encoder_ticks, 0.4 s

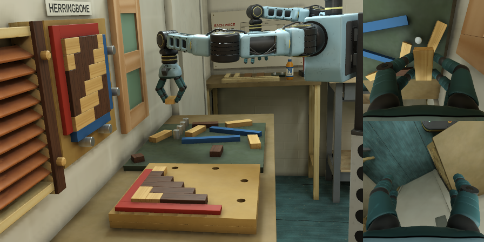R joints 106 45 -93 94 102 -98 -40, 493 -196 248, 0 0 -100, 0 100 0, 112, tips 19 -66 131, 19 66 131, -19 66 131, -19 -66 131. L joints 91 64 -86 83 -91 94 45, 518 402 169, 1 0 -100, 89 45 1, 31, tips 19 23 130, 19 -23 131, -19 -23 131, -19 24 131. Torso joints 746. Base. Camera -513 1551 462, 63 -74 -24, -77 -64 -7
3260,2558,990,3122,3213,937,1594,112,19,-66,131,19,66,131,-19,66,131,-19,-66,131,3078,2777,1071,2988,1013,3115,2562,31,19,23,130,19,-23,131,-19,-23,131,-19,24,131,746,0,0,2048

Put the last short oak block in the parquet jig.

3260,2558,990,3122,3212,937,1594,112,19,-66,131,19,66,131,-19,66,131,-19,-66,131,3099,2978,1100,3081,1026,3172,2455,16,19,16,128,19,-12,127,-19,-12,127,-19,12,127,746,0,0,2048
